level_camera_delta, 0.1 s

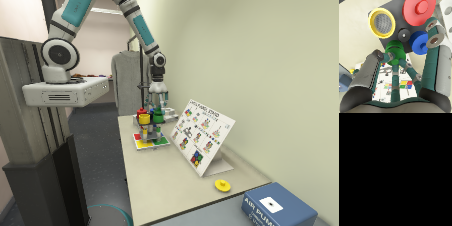R -57 255 836, 2 100 0, 81 -2 58, 14, tips 0 -15 146, 93 -30 143, 9 11 147, -9 12 147, -102 -33 138. Base. Camera 473, 1 32 95, 100 -2 0

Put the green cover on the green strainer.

R499506499501500496486t500506498i500500500m497496497r504496498l500500500 B500500500
